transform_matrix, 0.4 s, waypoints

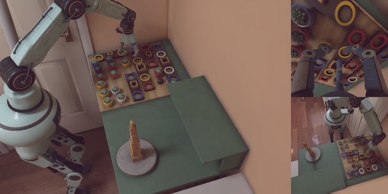R 477 347 80, 0 0 -100, 98 20 0, 42, tips 0 -29 147, 25 14 146, -25 14 146. Base. Camera 473 -900 1130, 4 65 -76, 99 -11 -4
matrix: -0.204 0.979 -0.004 0.477 0.979 0.204 0.003 0.347 0.004 -0.004 -1.000 0.080; gripper: 0.042; thumb: 0.000 -0.029 0.147; index: 0.025 0.014 0.146; middle: -0.025 0.014 0.146
base: 0.000 0.000 0.000

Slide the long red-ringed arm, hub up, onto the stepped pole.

matrix: -0.194 0.981 0.001 0.484 0.981 0.194 0.011 0.368 0.010 0.003 -1.000 0.065; index: 0.025 0.015 0.147; middle: -0.025 0.015 0.147
